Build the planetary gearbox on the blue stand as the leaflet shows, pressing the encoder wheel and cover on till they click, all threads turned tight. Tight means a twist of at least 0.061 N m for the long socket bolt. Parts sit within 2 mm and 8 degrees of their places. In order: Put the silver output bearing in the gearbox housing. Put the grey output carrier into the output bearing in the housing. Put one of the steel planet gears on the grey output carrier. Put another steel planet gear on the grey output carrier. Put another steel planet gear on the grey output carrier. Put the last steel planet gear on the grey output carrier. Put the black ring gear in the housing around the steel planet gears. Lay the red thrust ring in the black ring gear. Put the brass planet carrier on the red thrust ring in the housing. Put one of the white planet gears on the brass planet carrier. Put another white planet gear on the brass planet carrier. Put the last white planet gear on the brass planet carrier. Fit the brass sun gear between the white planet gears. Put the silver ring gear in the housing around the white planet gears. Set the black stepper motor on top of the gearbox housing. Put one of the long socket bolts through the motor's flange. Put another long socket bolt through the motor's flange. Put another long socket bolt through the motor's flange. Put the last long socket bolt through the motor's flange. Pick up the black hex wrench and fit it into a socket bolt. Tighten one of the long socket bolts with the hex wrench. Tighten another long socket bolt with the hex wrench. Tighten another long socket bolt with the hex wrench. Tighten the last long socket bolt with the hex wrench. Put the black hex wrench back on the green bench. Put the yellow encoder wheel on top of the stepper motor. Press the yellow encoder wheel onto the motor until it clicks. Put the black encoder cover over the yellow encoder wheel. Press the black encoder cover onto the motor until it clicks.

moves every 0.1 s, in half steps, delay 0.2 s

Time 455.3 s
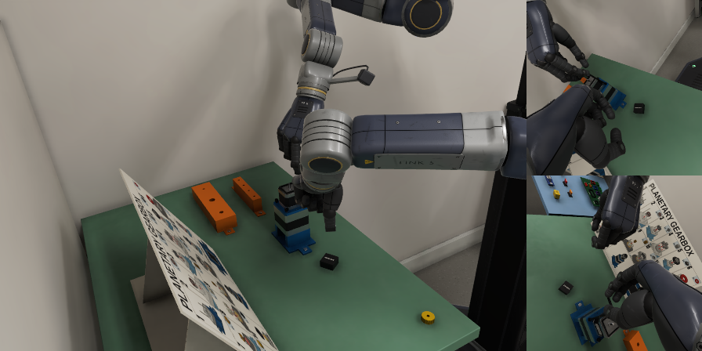C529 R514601441499600508458506410009t515535624i524559626m507559625r491540566l479539559e524523536 L519610404500600500503500400006t517468606i518437608m507457574r490460566l479461559e589557353

R503498504491434498500
R503498504493430497500
R503500504498416498500e481566467
R502500502500402500500
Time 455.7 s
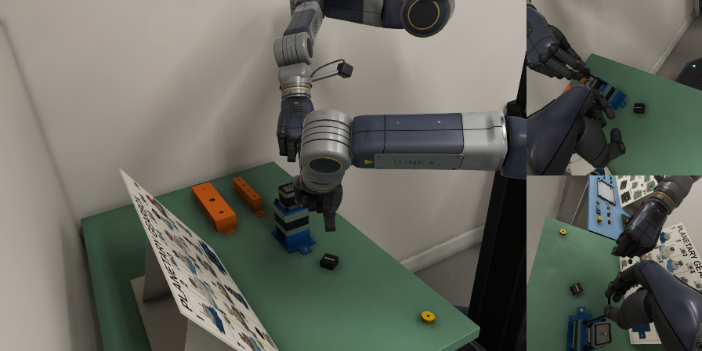C529 R514600442500600502503502400009t515535624i524559626m507559625r491540566l479539559e526535542 L519610404500600500503500400006t517468606i518437608m507457574r490460566l479461559e589557353

R500500502500396500500e464524419
R500500502500392500500
R500498502500392502500e465496393
R500498502500394502500
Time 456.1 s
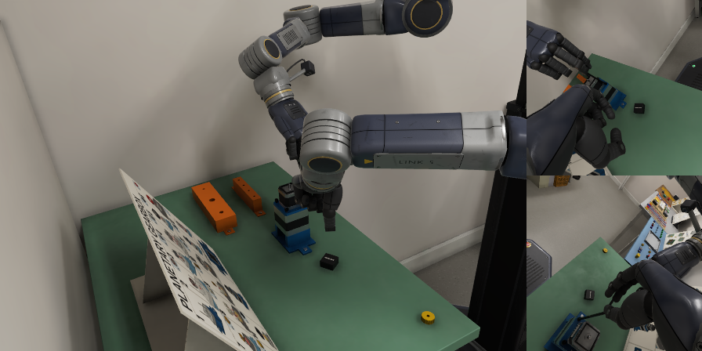C529 R513600443500600500566500425009t515535624i524559626m507559625r491540566l479539559e521546531 L519610404500600500503500400006t517468606i518437608m507457574r490460566l479461559e589557353

R498498502502410502500e484488407
R500498500502430502500
R500500502502460502500
hold
